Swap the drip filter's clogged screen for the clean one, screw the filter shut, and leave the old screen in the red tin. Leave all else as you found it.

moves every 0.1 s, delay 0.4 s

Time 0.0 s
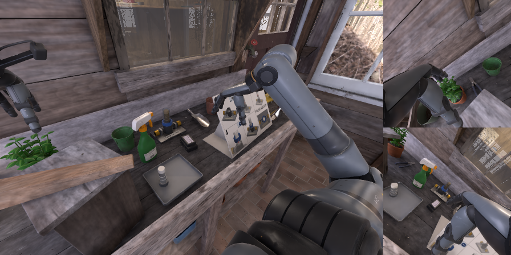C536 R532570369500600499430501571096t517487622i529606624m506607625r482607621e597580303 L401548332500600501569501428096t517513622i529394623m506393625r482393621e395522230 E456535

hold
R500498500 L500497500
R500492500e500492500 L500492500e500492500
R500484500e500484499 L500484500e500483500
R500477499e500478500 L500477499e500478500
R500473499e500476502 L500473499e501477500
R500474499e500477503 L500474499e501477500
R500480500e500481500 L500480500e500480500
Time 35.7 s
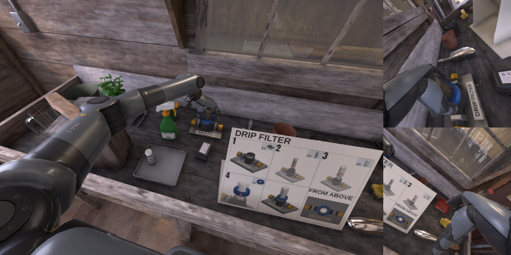C547 R637566272499600499527501596096t517487622i529606623m506607625r482607621e613576183 L519634393500600500401500489049t517486624i526421625m506420625r485425621e442568324 E516547

L500500499500464499500e487506495
L500500499500461500500
L500500499500457500500
L500500499500454500500
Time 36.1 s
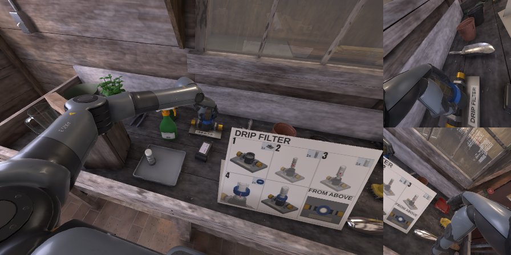C547 R637566272499600499527501596096t517487622i529606623m506607625r482607621e613576183 L519634393500600499416499445048t517485623i526421625m506420625r485428621e432566323 E516547

L500501499500453500500
L500501499500452501500e532510502
L500501499500452501500
L500501500499452501500
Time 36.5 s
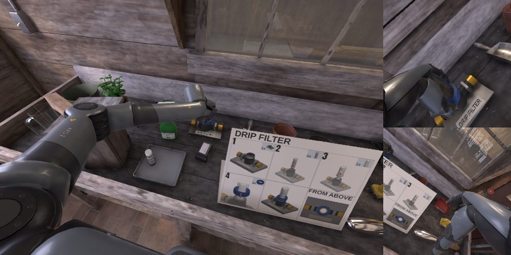C547 R637566272499600499527501596096t517487622i529606623m506607625r482607621e612576183 L519634393500600499464500407048t517485623i526421625m506420625r485428621e434573321 E516547

L500501500499452500500
L500501500499453501500
L500502500499455501500e560493490
L500502499500464501500
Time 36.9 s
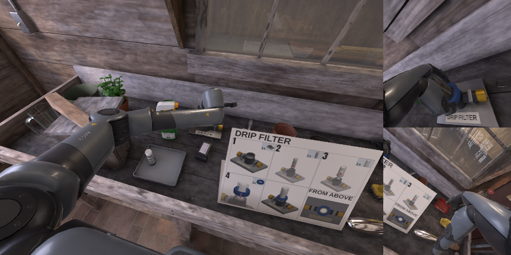C547 R637566272500600499527501596096t517487622i529606623m506607625r482607621e613576183 L519634394501600500534500406048t517485623i526421625m506420625r485428621e449577322 E516547

L500501498500481501500e528491494
hold
hold
hold
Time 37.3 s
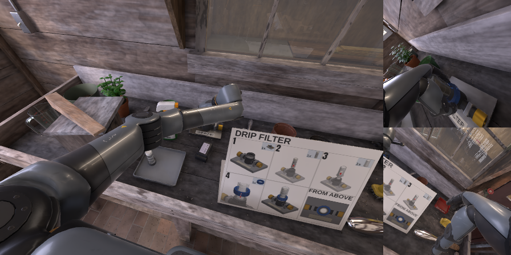C547 R637566272500600499527501596096t517487622i529606623m506607625r482607621e612576183 L519633394500600500583500444048t517486623i526422625m506421625r485428621e472575318 E516547

Lt500492500i500505500m500504500
Lt500499500i500501500m500501500
Lt500501500i500499500m500499500r500499500
L500502499500501499500t500502500i500499500m500498500r500498500
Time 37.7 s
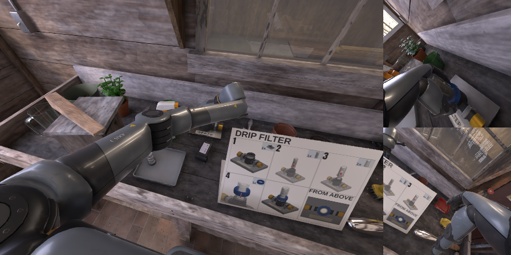C547 R638566272500600499527501596096t517487622i529606623m506607625r482607621e613576183 L520633393500600500585500448048t517486623i526422625m506421625r485428621e475574318 E516547

L500502499500503499500t500502500i500498500m500498500r500497500
L500501500500507500500t500503500i500498500m500497500r500497500
L500500500499524500500t500507500i501492500m500493500r499489500e468512505
L500500500500542500500t500509500i501491500m500491500r499486500
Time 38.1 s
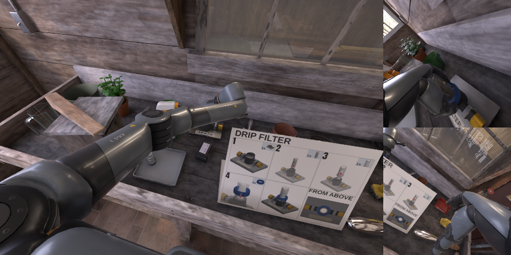C547 R638566272499600499527501596096t517487622i529606623m506607625r482607621e613576183 L519633393500600500585500447052t517487624i527419625m506419625r485427621e474574318 E516547

L498500500501551499500r499486500
L498500499500554499500
L499500499500555500500e446492502
L500499499500555500500
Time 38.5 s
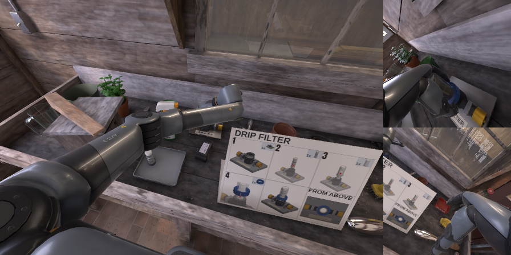C547 R637566272499600499527501596096t517487622i529606623m506607625r482607621e612576183 L519633393500600500554501416068t517495624i527411625m506410625r484414621e460578320 E516547

L500499499500555499500
L500500500500554499500
L499499501500549499500e487478504
L499500502500541499500
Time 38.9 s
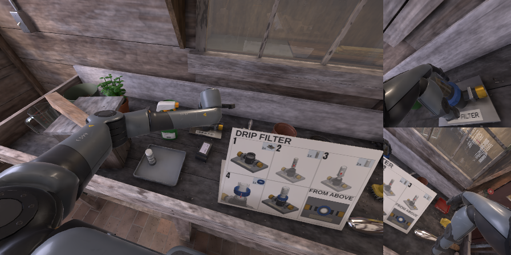C547 R638566272499600499527501596096t517487622i529606623m506607625r482607621e613576183 L519634393499600500486500401072t517497624i528409625m506409625r483409621e438575321 E516547

L499500502501538500500
L500499502501537500500
L500499502500537500500
L500499501500534500500
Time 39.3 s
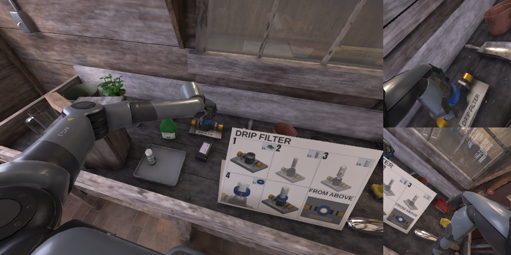C547 R638566272500600499527501596096t517487622i529606623m506607625r482607621e613576183 L519634393499600500420499440072t517497624i528409625m506409625r483409621e432568322 E516547

L500500500500521499500
hold
hold
hold
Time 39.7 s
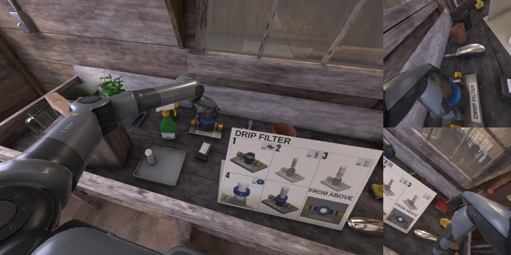C547 R638566272500600499527501596096t517487622i529606623m506607625r482607621e613576183 L519634394499600500401499483072t517497624i528409625m506409625r483409621e440568324 E516547

L500500500
Lt500499500
Lt500493500i499506500m500506500r500505500
Lt500488500i499511500m500511500r501511500
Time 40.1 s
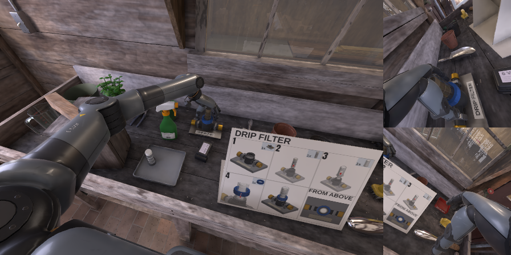C547 R638566272500600499527501596096t517487622i529606623m506607625r482607621e613576183 L519634394500600500401500490072t517497624i528409625m506409625r483409621e442568324 E516547

Lt500488500i499512500m500512500r501511500
Lt499500500i500502500m500504500r501506500
Lt500499500i500501500m500499499r500503500
Lt500493499i500503499m500499499
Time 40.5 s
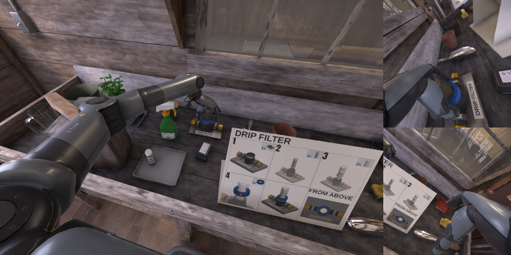C547 R637566272499600499527501596096t517487622i529606623m506607625r482607621e613576183 L519634393500600500401500490056t517489624i527417625m506416625r484417621e442568324 E516547

Lt501487498i500507499m500502499
Lt501489499m500502500
Lt501487499i499511500m500506500r500504500
hold
L500499500500491500500i499511499r500504499
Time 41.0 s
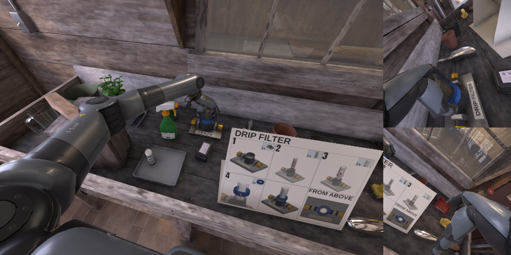C547 R638566272500600499527501596096t517487622i529606623m506607625r482607621e613576183 L519634393500600500401500490049t517484623i527418624m506418624r485421621e442568324 E516547

L500499500500476501500t501487498
L499500499500467500500t501486498r500501500
L499500499500464499500e478499496
L500499499499464499500
L501499499499461499500
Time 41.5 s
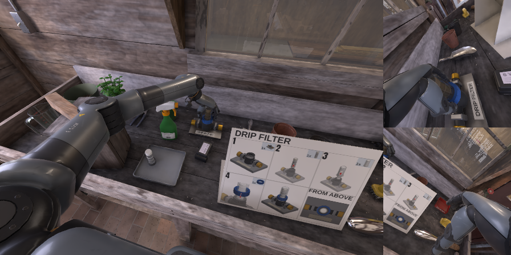C547 R637566272499600499527501596096t517487622i529606623m506607625r482607621e612576183 L519634393500600500402500479049t517485624i527420625m506420625r485425621e437567324 E516547

L501500499500457500500
L501500499500454500500
L501500499500453500500
L501500500499452500500t504486498m500505499
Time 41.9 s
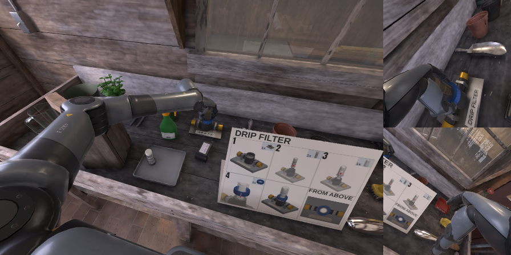C547 R638566272499600499527501596096t517487622i529606623m506607625r482607621e613576183 L519634393500600499426499432048t516484623i527419625m506420625r485426621e431568322 E516547

L501500500499451500500e538509501
L501500500499452501500
L501501500499452501500
L501501500499453501500
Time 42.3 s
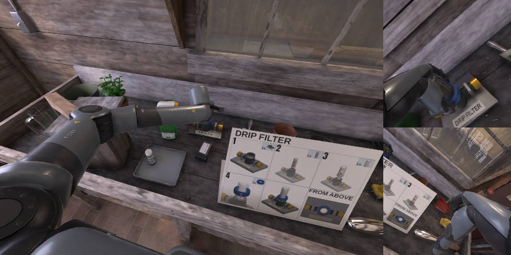C547 R638566272500600499527501596096t517487622i529606623m506607625r482607621e613576183 L519633393500600500486500401048t515484623i527419625m506420625r485426621e439575321 E516547

L501501500499454501500
L501501500499461501500e557487490
L500501500499478501500
hold
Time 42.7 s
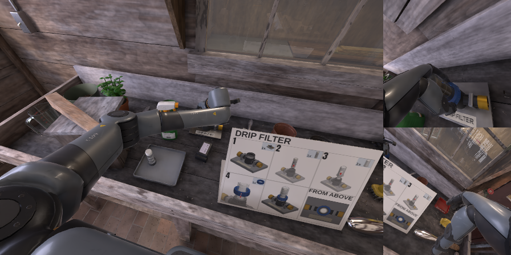C547 R638566272500600499527501596096t517487622i529606623m506607625r482607621e613576183 L519633394501600500554500416048t516485624i527420625m506421624r485426621e459578321 E516547

L500501500499499500500
hold
hold
Lt503490499i499506500m500502500
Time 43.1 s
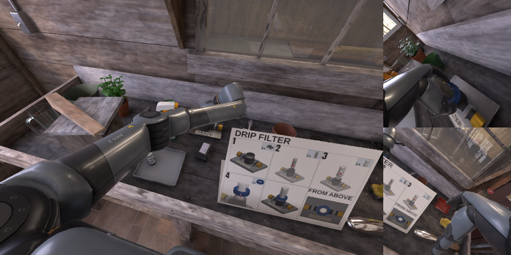C547 R637566272499600499527501596096t517487622i529606623m506607625r482607621e612576183 L519633394500600501585500448048t516485623i527420625m506420624r485426621e474574318 E516547

Lt501498500i500501500m500501500
L500501500499501500500t500501500i500499500m500499500r500499500
Lt500501500i500499500m500499500r500498500
L500501499499502500500t500502500i500498500m500498500r500497500
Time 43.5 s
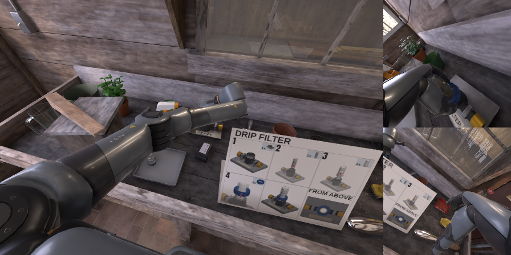C547 R638566272500600499527501596096t517487622i529606623m506607625r482607621e613576183 L520633394500600501585500448048t516485623i527420625m506420624r485426621e475574318 E516547

L500501499499507500500t500502500i500497500m500497500r500497500
L500501499500524500500t501507500i501494500m500493500r499491500e465512506
L499500499500542500500t501510500i501491500m500489500r499486500
L497499499500551499500i501494500m500492500
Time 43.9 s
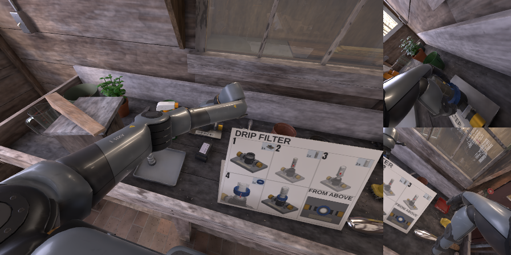C547 R638566272500600499527501596096t517487622i529606623m506607625r482607621e613576183 L520633394500600500585500447052t515487624i527419625m506419625r485425621e474575318 E516547

L497499499500554499500m500497500
L499499499500555500500e446493501
L500500499500555500500
L500500500500555499500
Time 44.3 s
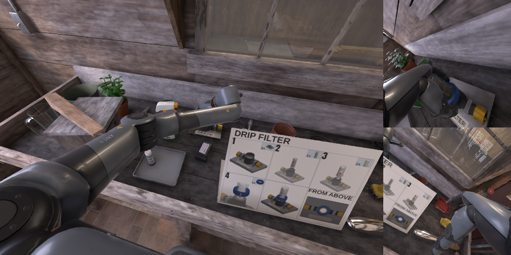C547 R637566272499600499527501596096t517487622i529606623m506607625r482607621e612576183 L519633393500600500554501416068t516495624i527411625m506410625r484413621e453578321 E516547

L499499501500554499500
L498498501500548499500e486479504
L498499502500541499500
L499499502500538499500
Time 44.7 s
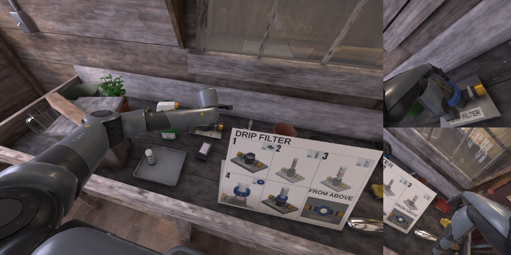C547 R638566272499600499527501596096t517487622i529606623m506607625r482607621e613576183 L519634393499600500476500403072t516498624i528409625m506409625r483409621e434575321 E516547

L500499502500537500500
L501498502500537500500
L501499501500534500500
L501499500500520499500
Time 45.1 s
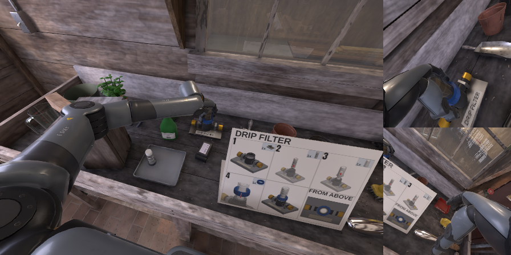C547 R638566272500600499527501596096t517487622i529606623m506607625r482607621e613576183 L519634393499600500419499441072t516498624i528409625m506409625r483409621e432568323 E516547

hold
L500500500499501500500
hold
L500500500
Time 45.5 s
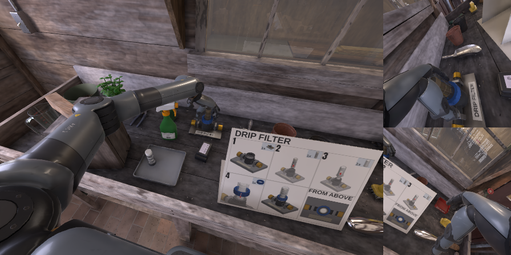C547 R637566272500600499527501596096t517487622i529606623m506607625r482607621e612576183 L519633394500600501401500489072t516498624i528409625m506409625r483409621e441568324 E516547

Lt500496500i500503500m500503500r500503500
Lt500491500i499509500m500509500r501509500
Lt500488500i499512500m500512500r501512500
Lt500488500i499512500m500512500r501512500
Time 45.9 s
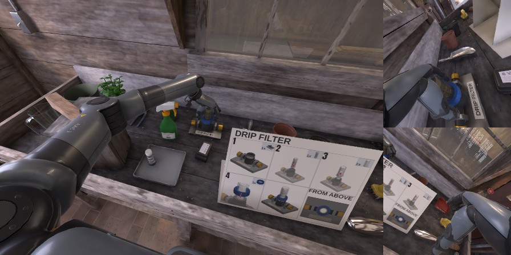C547 R638566272500600499527501596096t517487622i529606623m506607625r482607621e613576183 L519634394500600500400500490072t516498624i528409625m506409625r483409621e443568324 E516547

Lt501498500i500501500m500501500r500505500
Lt501497500i500502500m500499500
Lt501491499i500504499m500500499
Lt501488499i500507499m500502499
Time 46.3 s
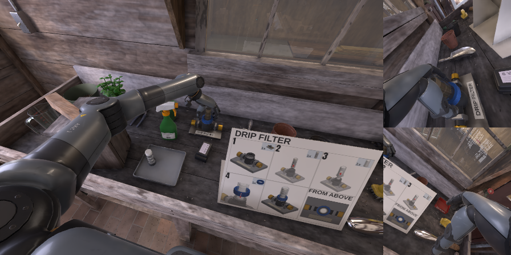C547 R638566272499600499527501596096t517487622i529606623m506607625r482607621e613576183 L519634394500600500400500490051t516487624i527419625m506420625r485421621e442568324 E516547

L499499500500496500500
L500499500500482500500t501487498i499511499m500506499r500504500
L500499500500469500500
L500499499500464500500t501487498
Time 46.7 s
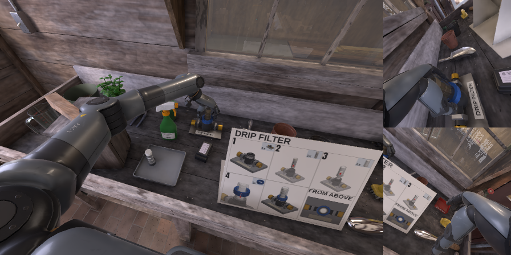C547 R638566272500600499527501596096t517487622i529606623m506607625r482607621e613576183 L519634394500600500401500489049t517485623i527419625m506419624r485422621e442568324 E516547

L500499498500463499500e482502496
L501499498500461499500
L501499499500458500500
L501499499500454500500
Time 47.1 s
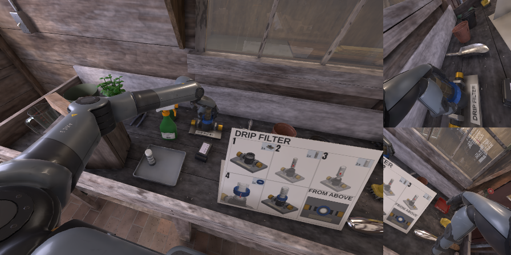C547 R638566272499600499527501596096t517487622i529606623m506607625r482607621e613576183 L519634394499600500412499453048t516484623i527420625m506420624r485426621e434567323 E516547

L501500499500452500500
L501500500500452500500
L501500500499452500500e536509502
L501500500499452500500
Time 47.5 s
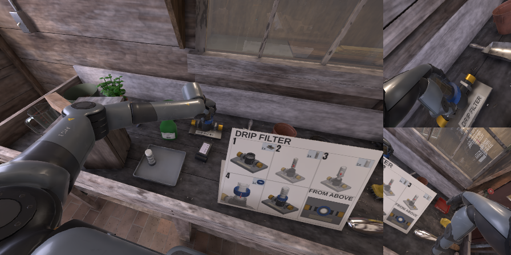C547 R638566272500600499527501596096t517487622i529606623m506607625r482607621e613576183 L519633393500600500455500410048t516485623i527420625m506420624r485426621e433572321 E516547

L501500501499452501500
L501500501499452501500
L501501500499454501500t504485498i499508499m500503500
L501501500499457501500e561487490
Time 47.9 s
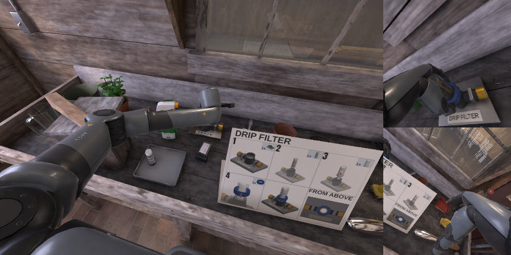C547 R638566272500600499527501596096t517487622i529606623m506607625r482607621e613576183 L519633393501600500525500403048t515485623i526421625m506421624r485426621e446577322 E516547

L501501500499473501500
L500501500499489501500
L500501500
hold
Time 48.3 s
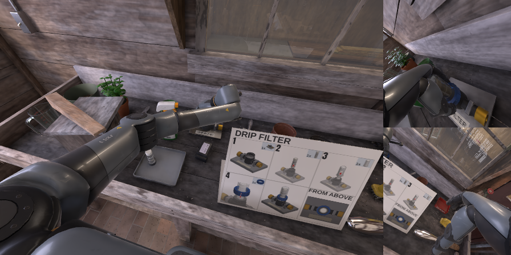C547 R638566272500600499527501596096t517487622i529606623m506607625r482607621e613576183 L520633394501600500580500440048t515486623i526421625m506421624r485426621e470576319 E516547

Lt504488499i499507499
Lt501495500i500503500m500501500
L500501500499501500500t500501500i500499500m500499500
Lt500501500i500499500m500498500r500498500
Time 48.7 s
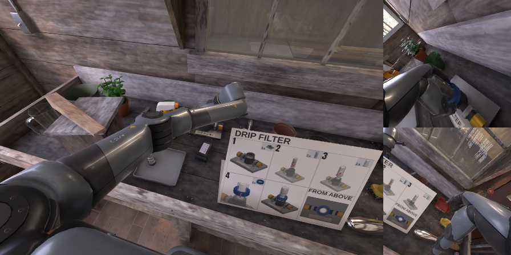C547 R638566272500600499527501596096t517487622i529606623m506607625r482607621e613576183 L520633394500600501586500448048t515486623i526421625m506421625r485426621e475575318 E516547

L500501500499501500500t500502500i500498500m500498500r500497500
L500501499499502500500t500502500i500498500m500497500r500497500
L500501499500505500500t501505500i500495500m500495500r499494500
L500500500500522500500t501510500i501490500m500490500r499485500e468511506
L499499500500541500500t502508500i501492500m500492500
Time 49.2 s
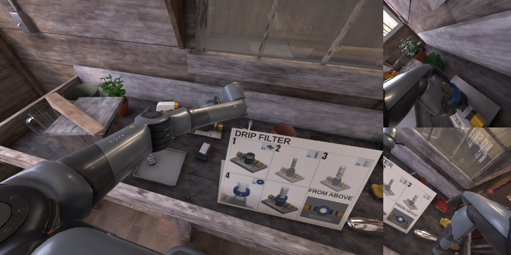C547 R638566272499600499527501596096t517487622i529606623m506607625r482607621e613576183 L519633394500600500585500447052t515488623i527420625m506419625r485425621e474575318 E516547

L497499499500550500500
L497500498500554499500
L499500498500555499500e445494502
L500499499500554500500
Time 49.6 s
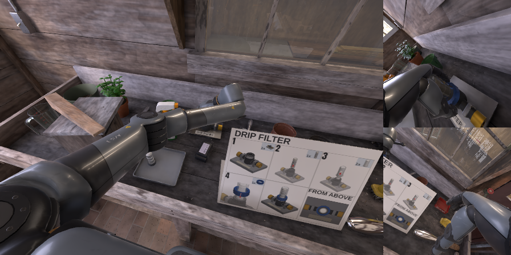C547 R637566272499600499527501596096t517487622i529606623m506607625r482607621e612576183 L519633394500600500570500429067t515495623i527412625m506412625r484414622e461578320 E516547

L500499500500554500500
L499499500500554499500
L498499501500550499500
L498499502500542499500
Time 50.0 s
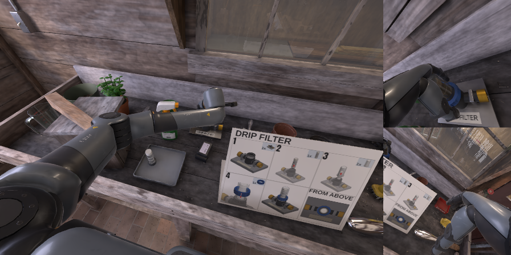C547 R638566272500600499527501596096t517487622i529606623m506607625r482607621e613576183 L519633393499600500498500400072t517498623i528410625m506409625r483409621e439576321 E516547

L499499502500538499500
L500499502500537500500
L501499502500537500500
L501499501500535499500
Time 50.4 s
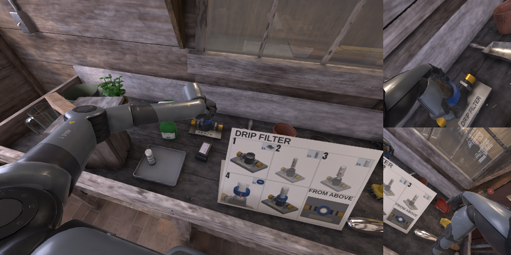C547 R638566272500600499527501596096t517487622i529606623m506607625r482607621e613576183 L519633393499600500425499434072t517498623i528410625m506409625r483409621e432570322 E516547

L501499499500522499500
hold
L499499500
hold
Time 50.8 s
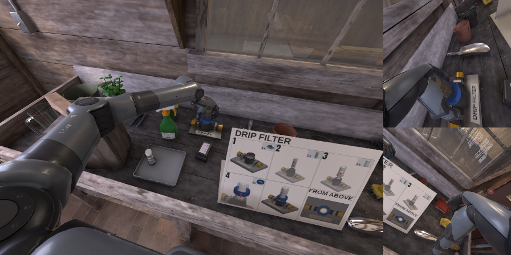C547 R637566272500600499527501596096t517487622i529606623m506607625r482607621e613576183 L519633394499600500403499477072t517498623i528410625m506409625r483409621e440569324 E516547

hold
hold
Lt500493500i499506500m500506500r500505500
Lt500487500i499512500m500511500r501510500
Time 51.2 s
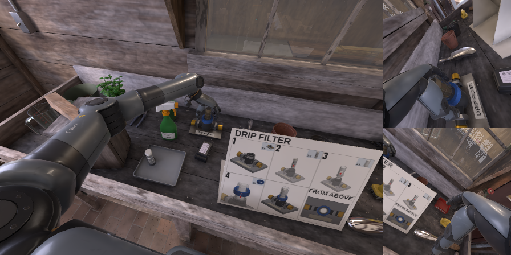C547 R638566272500600499527501596096t517487622i529606623m506607625r482607621e613576183 L519633394500600501400500490072t517498623i528410625m506409625r483409621e442569324 E516547

L500500500t500487500i499512500m500512500r501511500
Lt500499500i500502500m500504500
Lt500499500i500501500m500498500
Lt501493500i500503500m500499500
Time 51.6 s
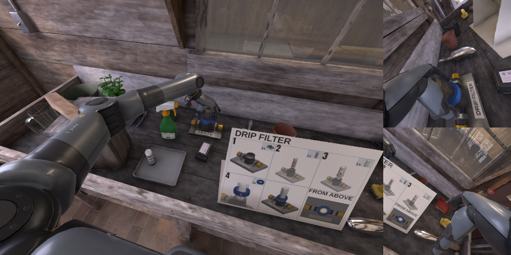C547 R637566272499600499527501596096t517487622i529606623m506607625r482607621e613576183 L519633394500600500401500490060t517492623i527415625m506414625r484414621e442569324 E516547

Lt501487499i500506499m500501499
Lm500502499
L500500500500492500500t501487498i499511499m500506499r500504500
L500499500500477500500r500505500
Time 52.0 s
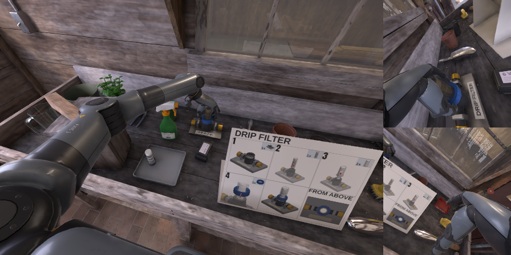C547 R637566272499600499527501596096t517487622i529606623m506607625r482607621e613576183 L519633394500600500401500490051t517486624i527419625m506418625r485421621e442569324 E516547

L500499499499466500500t501487498
L500499499499463499500
L500499499500462499500
L501500499500460499500
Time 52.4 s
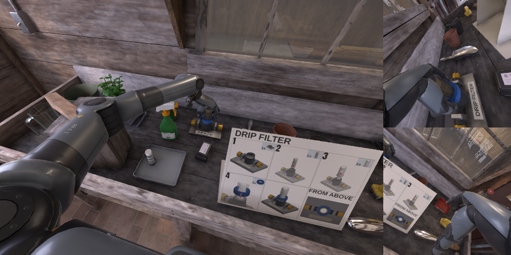C547 R637566272499600499527501596096t517487622i529606623m506607625r482607621e612576183 L519633394499600500403499474049t517484623i527419625m506419624r485424621e437568324 E516547

L501500499500456500500
L501500499500453500500
L501500500500452500500
L501500500499452500500
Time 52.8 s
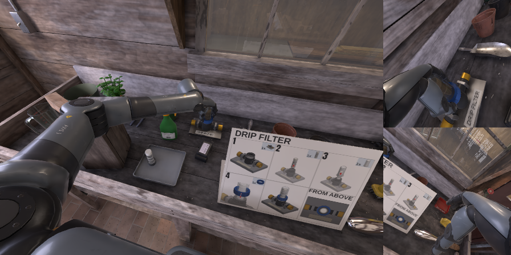C547 R638566272499600499527501596096t517487622i529606623m506607625r482607621e613576183 L519633393500600500433500426049t516484623i527420625m506419624r485425621e431569322 E516547

L501500500499452500500e538508501
L501500501500452501500
L500501501499452501500
L500501501499452501500
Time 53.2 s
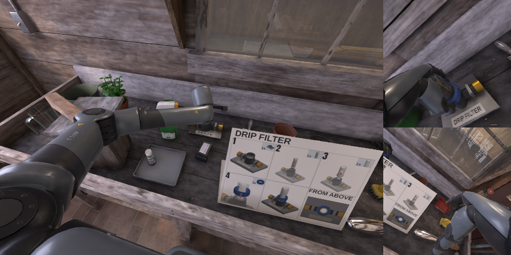C547 R638566272500600499527501596096t517487622i529606623m506607625r482607621e613576183 L519633393501600500497500400049t516485623i527420625m506419624r485425621e440576321 E516547

L500501501499454501500e562492492
R500500501 L500501500499463501500t504485498i499507499m500503500
L500501500499480501500
hold
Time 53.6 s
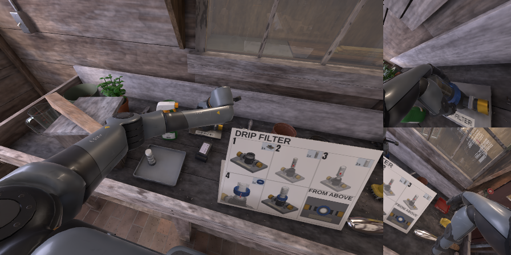C547 R637566272500600499527501596096t517487622i529606623m506607625r482607621e613576183 L519633394501600501569500428049t515486623i526421625m506420624r485425621e460578320 E516547

hold
hold
Lt502492500i500504500m500502500
Lt500499500i500501500m500501500
